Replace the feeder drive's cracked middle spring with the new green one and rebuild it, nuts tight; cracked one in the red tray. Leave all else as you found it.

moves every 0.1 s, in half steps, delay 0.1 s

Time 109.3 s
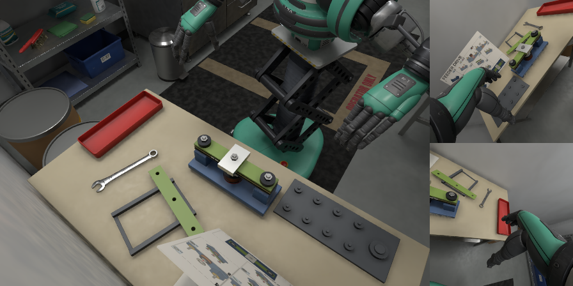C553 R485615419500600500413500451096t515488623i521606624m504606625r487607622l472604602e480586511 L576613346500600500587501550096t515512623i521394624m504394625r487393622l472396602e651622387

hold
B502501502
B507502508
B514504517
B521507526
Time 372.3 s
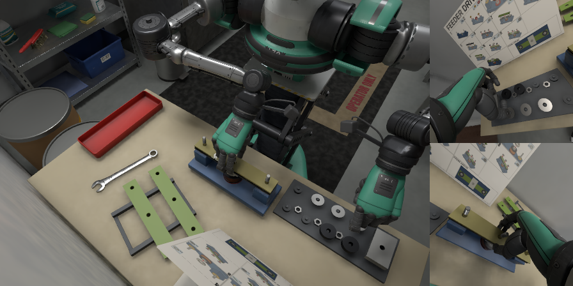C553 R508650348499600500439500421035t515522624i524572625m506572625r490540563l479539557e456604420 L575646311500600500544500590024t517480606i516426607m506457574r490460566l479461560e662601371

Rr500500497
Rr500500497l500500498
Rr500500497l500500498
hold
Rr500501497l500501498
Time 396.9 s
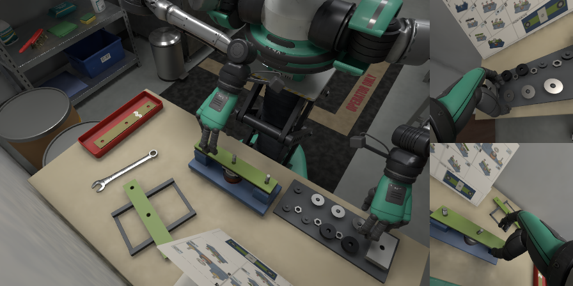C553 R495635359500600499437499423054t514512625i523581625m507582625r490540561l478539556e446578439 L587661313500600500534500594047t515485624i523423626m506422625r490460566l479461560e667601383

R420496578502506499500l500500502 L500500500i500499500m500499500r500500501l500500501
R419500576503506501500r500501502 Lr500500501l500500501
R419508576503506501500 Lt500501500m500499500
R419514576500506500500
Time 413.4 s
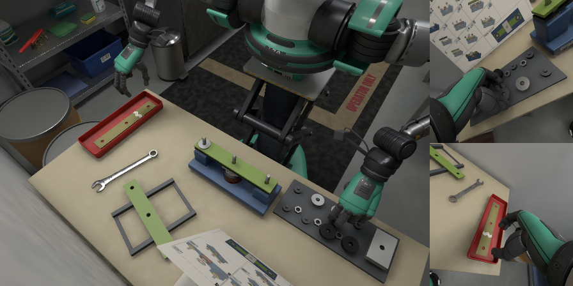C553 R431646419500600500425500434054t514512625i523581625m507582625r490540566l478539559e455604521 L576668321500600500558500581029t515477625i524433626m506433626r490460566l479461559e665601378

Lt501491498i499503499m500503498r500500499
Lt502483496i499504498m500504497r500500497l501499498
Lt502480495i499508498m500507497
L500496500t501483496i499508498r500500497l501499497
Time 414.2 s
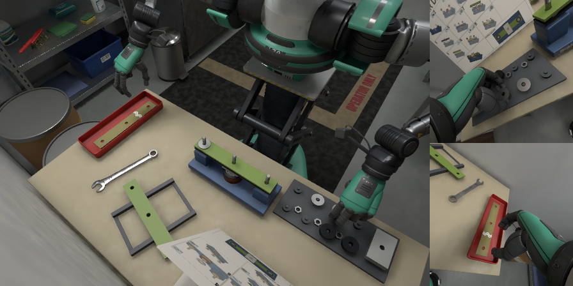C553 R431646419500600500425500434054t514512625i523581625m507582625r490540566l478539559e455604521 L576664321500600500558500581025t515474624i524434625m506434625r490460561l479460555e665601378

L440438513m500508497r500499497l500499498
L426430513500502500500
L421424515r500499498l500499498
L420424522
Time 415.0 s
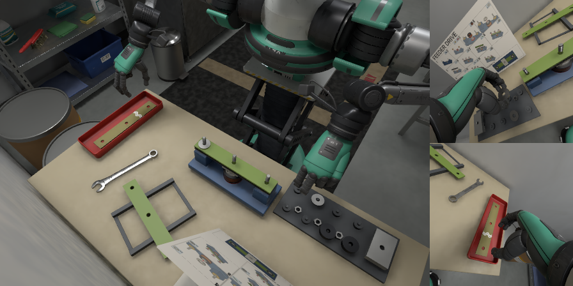C553 R431646419500600500425500434054t514512625i523581625m507582625r490540566l478539559e455604521 L546636331500600500560500580025t515475624i524434625m506434625r490458556l478458551e644595349

L394490539e384464429
L394498539500502500500e380466442
L400500536e382472456
L408502535e394480468
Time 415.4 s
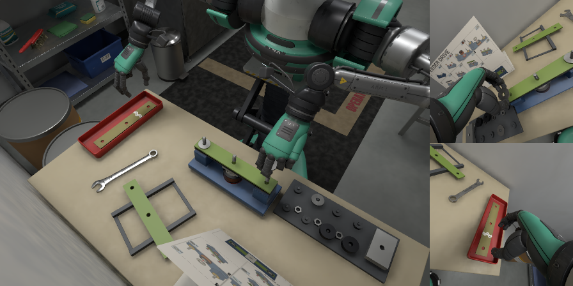C553 R431646419500600500425500434054t514512625i523581625m507582625r490540566l478539559e455604521 L527634338500600500560500580025t515475624i524434625m506434625r490458556l478458551e625590338

L432510525
L459518517
L484518508
hold
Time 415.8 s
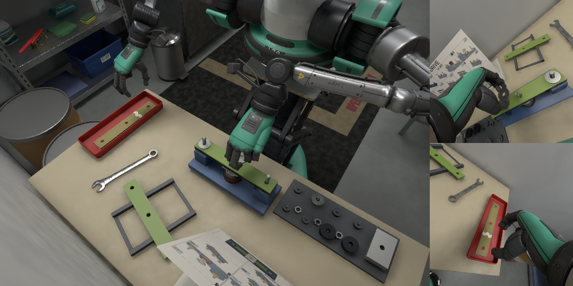C553 R431646419500600500425500434054t514512625i523581625m507582625r490540566l478539559e455604521 L512637344501600500560499580025t515475624i524434625m506434625r490458556l478458551e607588333

hold
hold
hold
L501500502
L498502505
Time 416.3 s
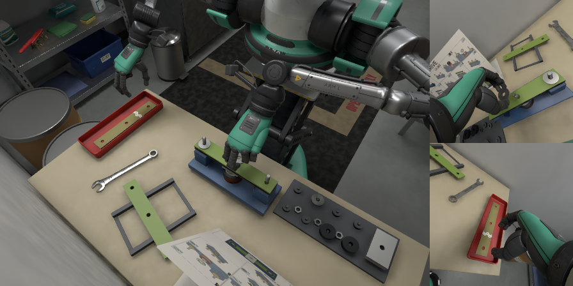C553 R431646419500600500425500434054t514512625i523581625m507582625r490540566l478539559e455604521 L511637344500600500560500580025t515475624i524434625m506434625r490458556l478458551e607588333

L496504506
L495504509
L495502509
L494502510
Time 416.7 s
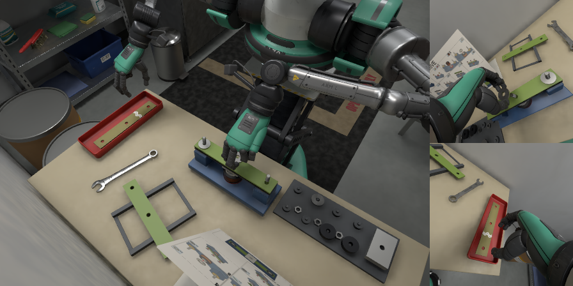C553 R431646419500600500425500434054t514512625i523581625m507582625r490540566l478539559e455604521 L511638345500600500560500580025t515475624i524434625m506434625r490458556l478458551e606588333

L495502509
L495504509
L495504509
L495504509
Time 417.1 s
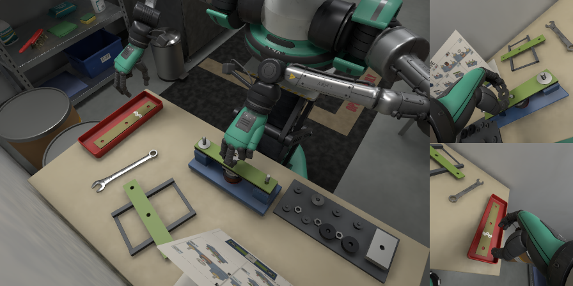C553 R431646419500600500425500434054t514512625i523581625m507582625r490540566l478539559e455604521 L509639347500600500560500580025t515475624i524434625m506434625r490458556l478458551e604588333

L496504506
L499504503
L500504500
L500504500
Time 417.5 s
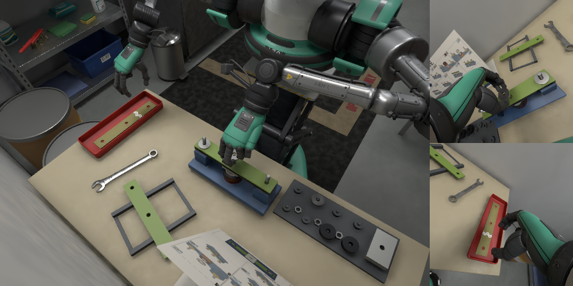C553 R431646419500600500425500434054t514512625i523581625m507582625r490540566l478539559e455604521 L509640348500600500560500580025t515475624i524434625m506434625r490458556l478458551e603589333

hold
L500502500
hold
hold
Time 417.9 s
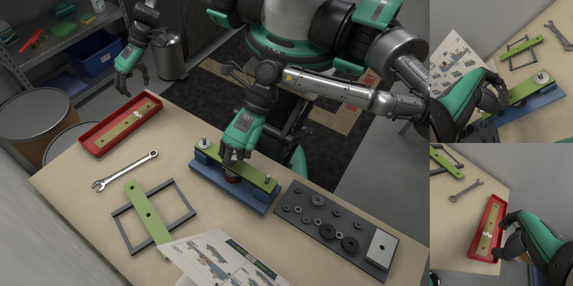C553 R431646419500600500425500434054t514512625i523581625m507582625r490540566l478539559e455604521 L509641348500600500560500580025t515475624i524434625m506434625r490458556l478458551e603589333

L500502500
hold
L500502500
L500500500
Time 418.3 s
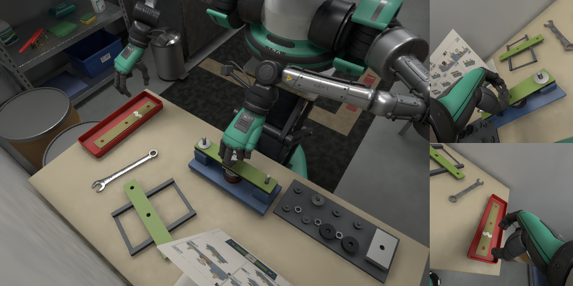C553 R431646419500600500425500434054t514512625i523581625m507582625r490540566l478539559e455604521 L509641348500600500560500580025t515475624i524435625m506434625r490458556l478458551e603589333

L500498500
hold
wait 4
L499500498
L496502497
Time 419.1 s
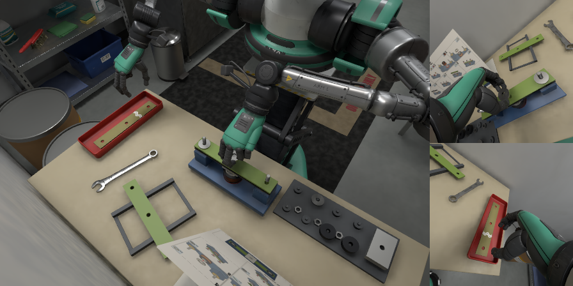C553 R431646419500600500425500434054t514512625i523581625m507582625r490540566l478539559e455604521 L509641348500600500560500580025t515475624i524435625m506434625r490458556l478458551e603589333

L498502496
L501502497
L504502498
L504502500
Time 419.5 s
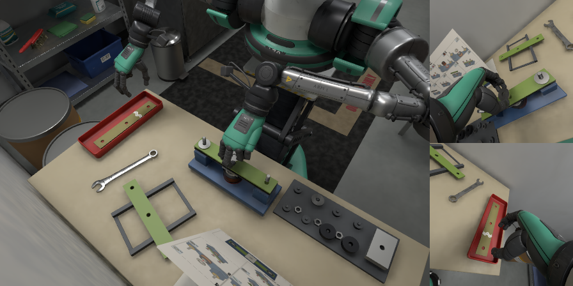C553 R431646419500600500425500434054t514512625i523581625m507582625r490540566l478539559e455604521 L509641348500600500560500580025t515475624i524435625m506435625r490458556l478458551e603589333

L504500500
L503500501
L502500504
L502502504
L500502504
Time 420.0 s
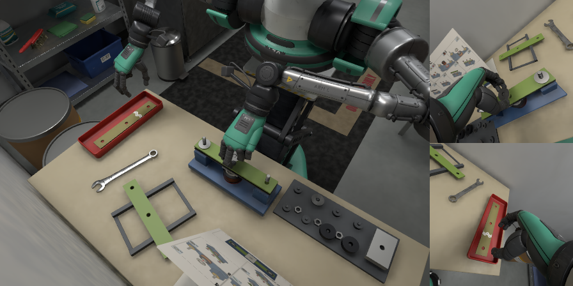C553 R431646419500600500425500434054t514512625i523581625m507582625r490540566l478539559e455604521 L509641348500600500560500580025t515475624i524435625m506434625r490458556l478458551e603589333

L497502504
Lt500483496i498508497r499499500
L496500502
L497500499
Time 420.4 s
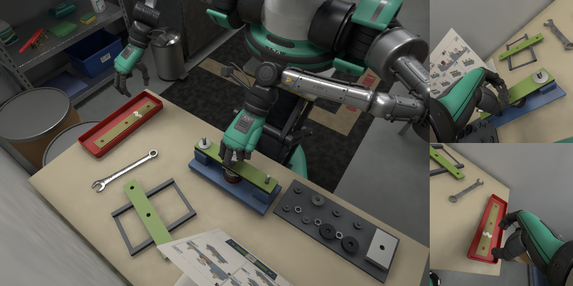C553 R431646419500600500425500434054t514512625i523581625m507582625r490540566l478539559e455604521 L509642348500600500560500580025t514475624i524435625m506434625r490458556l478458551e602590333

L496502497
L498502496
L501502497
hold
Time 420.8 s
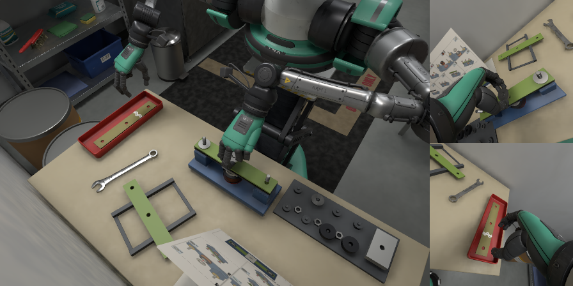C553 R431646419500600500425500434054t514512625i523581625m507582625r490540566l478539559e455604521 L508642348500600500560500580025t513475624i523435625m506434625r489457556l478458551e602590333

L503500501
L503500501
hold
hold
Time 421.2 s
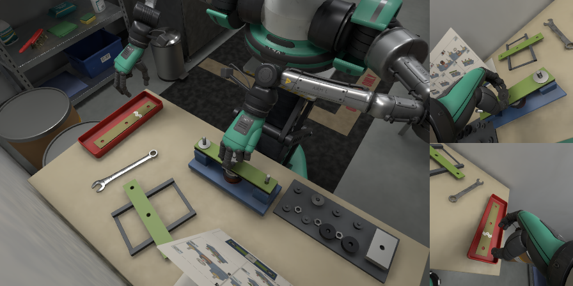C553 R431646419500600500425500434054t514512625i523581625m507582625r490540566l478539559e455604521 L509643348500600500560500580025t514475624i523435625m506434625r489457556l478458551e602590333

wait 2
L500500500
L500504500
L500510500
L500512500t503483496
L500510500
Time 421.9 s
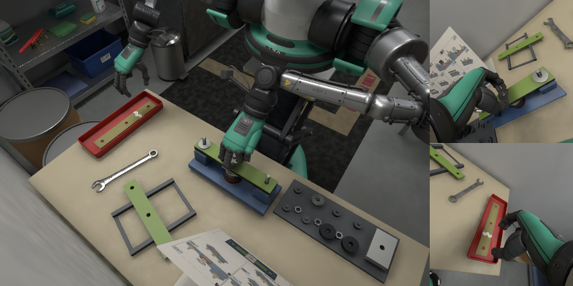C553 R431646419500600500425500434054t514512625i523581625m507582625r490540566l478539559e455604521 L509644348500600500560500580025t514475624i523435625m506434625r489457556l478458551e602591333

L500510500
L501510502
L501512502
L500510500
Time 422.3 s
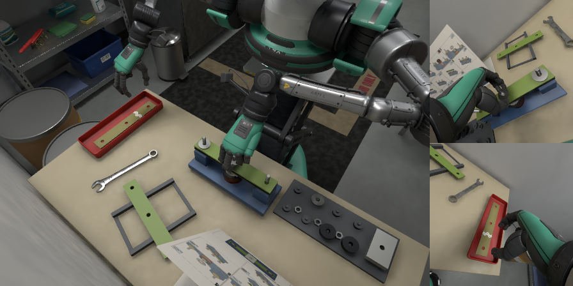C553 R431646419500600500425500434054t514512625i523581625m507582625r490540566l478539559e455604521 L509646348500600500560500580025t515475624i523435625m506434625r489457556l478458551e602592332

L502506499
L502502499
L500504500
L500504500
L500500500
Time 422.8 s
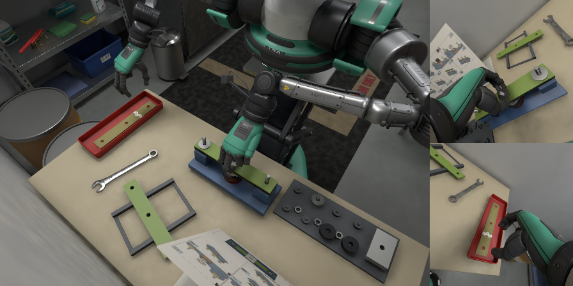C553 R431646419500600500425500434054t514512625i523581625m507582625r490540566l478539559e455604521 L509648348500600500560500580025t515475624i523435625m506435625r489457556l478458551e602592332

hold
hold
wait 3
Lt500486497i499506499m501506498
Lt500495499i500502499m500502499
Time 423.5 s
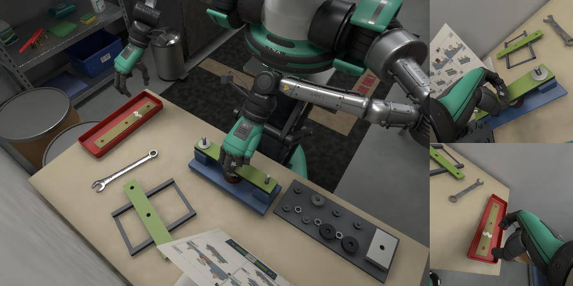C553 R431646419500600500425500434054t514512625i523581625m507582625r490540566l478539559e455604521 L509647348500600500560500580025t515475624i523435625m506435625r489457556l478458551e602592332

Lt500501500i500499500m500499500
L500496500
L502470499t500501500i500498500m500498500
L508444498500502500500t500502500i500498500m500497500
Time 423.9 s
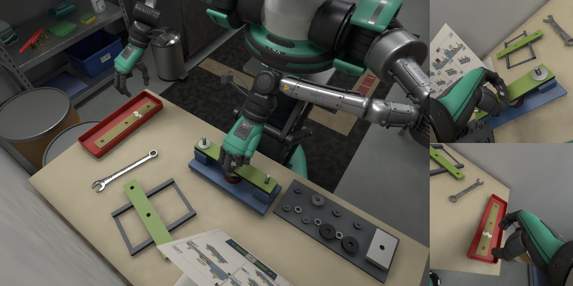C553 R431646419500600500425500434054t514512625i523581625m507582625r490540566l478539559e455604521 L509645348500600500560500580029t515477625i524433625m506433625r489457556l478458551e602592332

L539440488500506500500t500505500i500494500m500494500r500500501l500500501
L573456477500512500500t500507499i500491500m500491500r500501502l500502504
L597474467500514500500r500502506l500501503
L605488464500516500500t501503500r500501504l501502505
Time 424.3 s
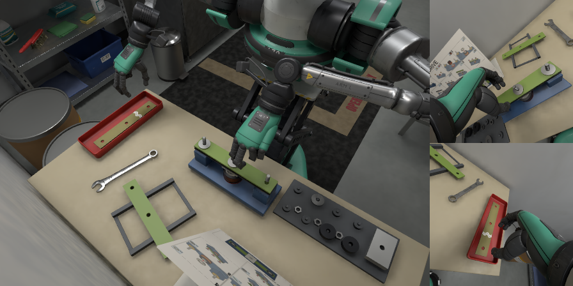C553 R431646419500600500425500434054t514512625i523581625m507582625r490540566l478539559e455604521 L519636345500600500565500576042t514482624i524426625m506426625r490458558l478459553e613590334

L606494461500516500500l501500503
L604496458500516500500r501502503l500499503
L600508455500516500500t500499500r501502503l500500502
L597526456502518499500r500501503
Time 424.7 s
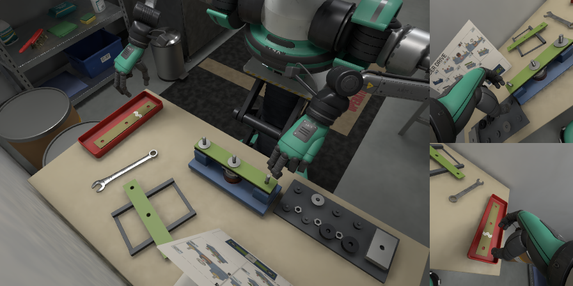C553 R431646419500600500425500434054t514512625i523581625m507582625r490540566l478539559e455604521 L543636335499600500574501567046t515484624i524423625m506423625r490461563l478459557e647597352

L588552465502518499500r500499503l501502502
Re502500499 L577572475499516498500e561522582
L569582487499514498500l501500501e545520572
L559580494500514500500
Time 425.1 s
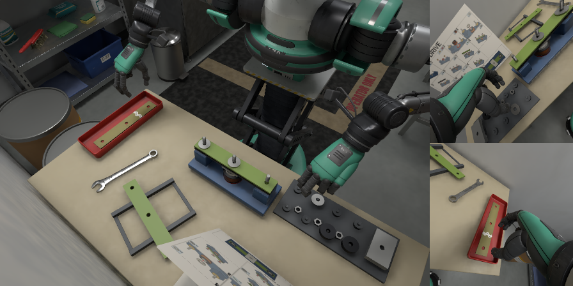C553 R431646419500600500425500434054t514512625i523581625m507582625r490540566l478539559e455604521 L560649330500600500582500558045t515484624i524423625m506423625r490460566l479461559e661601369

L539570499
L515556499
L502532499
hold
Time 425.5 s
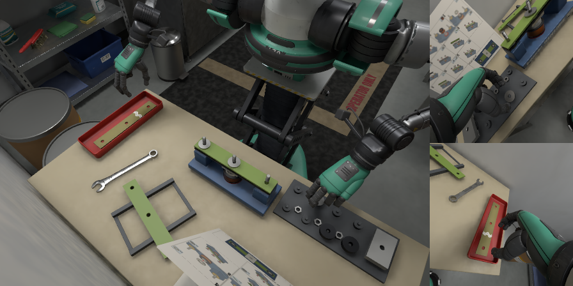C553 R431646419500600500425500434054t514512625i523581625m507582625r490540566l478539559e455604521 L565661329500600500584500555045t515484624i524423625m506423625r490460566l479461559e663601374

hold
hold
L500512500
L498528501
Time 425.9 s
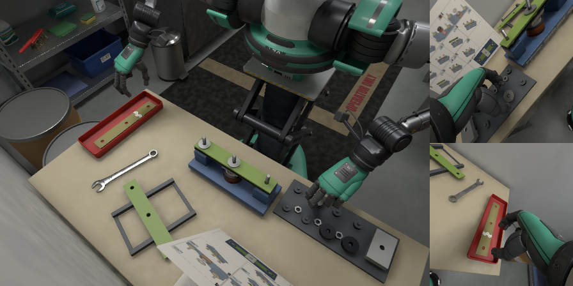C553 R431646419500600500425500434054t514512625i523581625m507582625r490540566l478539559e455604521 L565662329500600500584500555045t515484624i524423625m506423625r490460566l479461559e663601374

L498532501500502500500
L500526500
L500516500
L501506502
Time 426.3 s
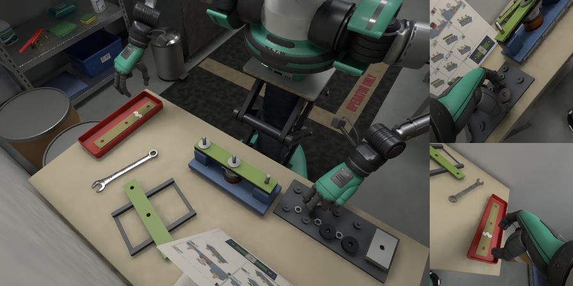C553 R431646419500600500425500434054t514512625i523581625m507582625r490540566l478539559e455604521 L565668329500600500584500554045t515484624i524423625m506423625r490460566l479461559e662601372

hold
hold
Lt500497500i500502500m500502500
Lt500495500i500504500m500504500
Lm500504500
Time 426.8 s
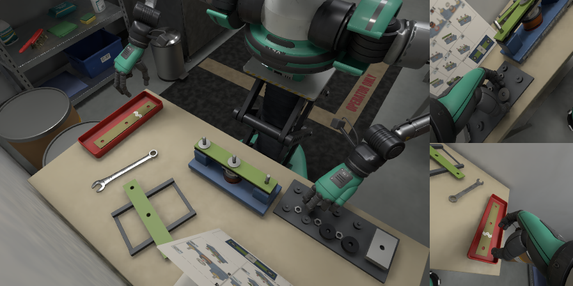C553 R431646419500600500425500434054t514512625i523581625m507582625r490540566l478539559e455604521 L565668329500600500584500554043t515482624i524424625m506424625r490460566l479461559e662601372

Lt500496500i500504500m500504500
Lt500496500i500503500m500504500
Lt500496500i500503500m500504500
Lt500496500i500503500m500504500
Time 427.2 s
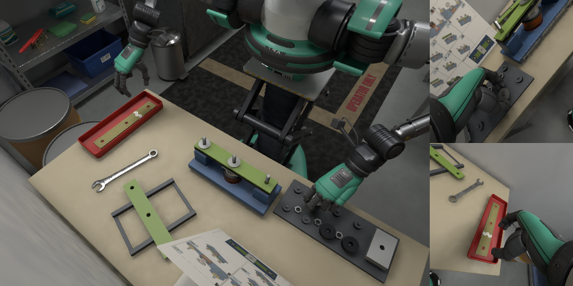C553 R431646419500600500425500434054t514512625i523581625m507582625r490540566l478539559e455604521 L565668329500600500584500554032t515477624i524430625m506430625r490460566l479461559e662601372

Lt500496500i500503500m500504500
Lt500496500i500503500m500504500
Lt500501500i500503501m500499500
Lt500498500i500499501m500501500
Lt500491498i500501500m500504499r500500499l500500499
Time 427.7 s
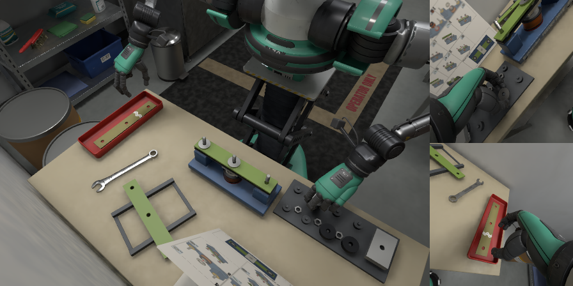C553 R431646419500600500425500434054t514512625i523581625m507582625r490540566l478539559e455604521 L565668329500600500584500554028t515475625i524432625m506432625r490460566l479461559e662601372

Lt501484496i499504498m500507498r500500497l500500497
Lt501487497
L500496500t500487497i499506499m500508498r500500497
L499486498t500487497r500500497l501499498
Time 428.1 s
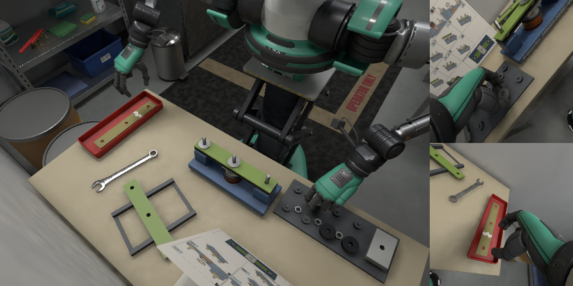C553 R431646419500600500425500434054t514512625i523581625m507582625r490540566l478539559e455604521 L565668329500600500584500554026t516473624i523432625m506432625r490460563l479460557e662601373

L497474499500498500500l501499498
L487460500500494500500t500486496m500508497r500500497l500499498
L473452499500490500500r500500497l500500498
L460440499500486500500t501485496l500500498
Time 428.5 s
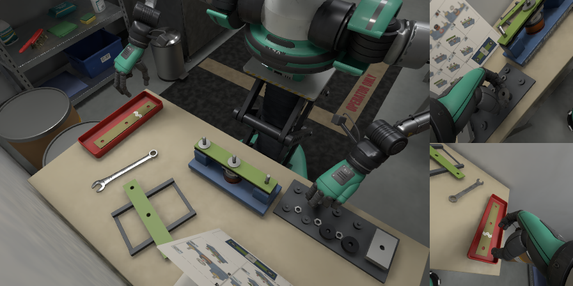C553 R431646419500600500425500434054t514512625i523581625m507582625r490540566l478539559e455604521 L564663329500600500583500556026t515473624i523433626m506433626r491460561l479459555e662601372

L451428499499484498500i499506498r500499497l500500498
L445420500499482498500l500499498
L442418499500480500500t501484496m500509496
L437422499500478500500t501482495i499507498m500510496r499499499l500499499
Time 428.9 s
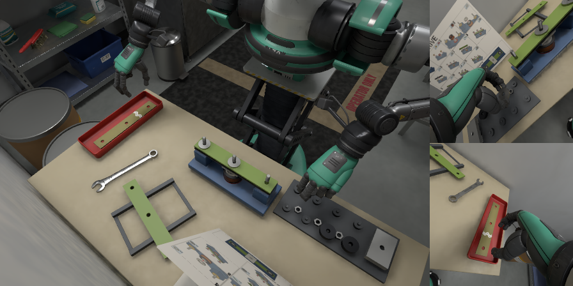C553 R431646419500600500425500434054t514512625i523581625m507582625r490540566l478539559e455604521 L553646329500600500575500566025t516473624i523433625m506433626r491459557l479459552e654599359

L431432499500478500500
L422456499500480500500r499499499e416468425
L420482500500482500500r500499499
L440506500500488500500
